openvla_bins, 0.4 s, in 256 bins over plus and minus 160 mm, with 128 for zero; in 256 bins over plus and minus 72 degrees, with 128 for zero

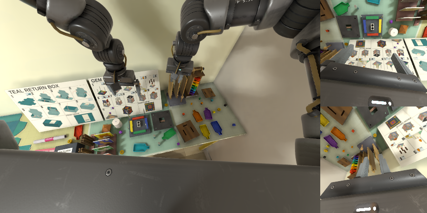R 81 -141 561, -4 35 93, -99 -15 1, 29. L -161 -65 513, 0 53 85, -100 -4 2, 110. Base. Camera 710, 0 -53 -85

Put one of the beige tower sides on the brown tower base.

127 117 141 128 146 180 66 128 128 128 128 128 128 255 128 128 128
